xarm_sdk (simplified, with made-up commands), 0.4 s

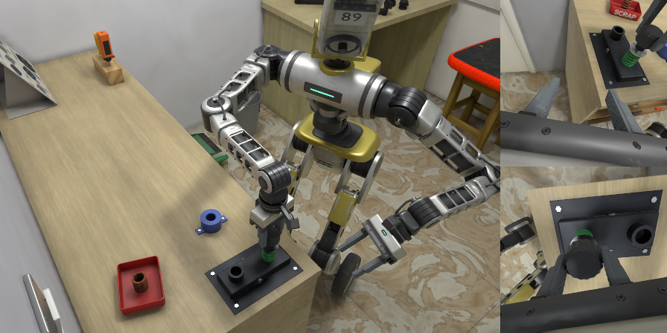R 471 65 124, 0 0 -100, 98 -21 0, 48. L 422 268 125, 63 -51 -58, -63 -78 0, 68. Base. Camera 1056 386 961, -62 -41 -67, -56 83 1
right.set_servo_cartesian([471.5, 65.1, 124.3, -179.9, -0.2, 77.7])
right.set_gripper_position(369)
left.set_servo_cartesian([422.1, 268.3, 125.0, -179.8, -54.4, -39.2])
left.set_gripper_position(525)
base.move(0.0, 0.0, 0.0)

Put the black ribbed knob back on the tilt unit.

right.set_servo_cartesian([471.4, 65.4, 123.4, -179.9, 0.4, 26.0])
right.set_gripper_position(292)
left.set_servo_cartesian([422.2, 268.4, 125.0, -179.8, -54.4, -39.2])
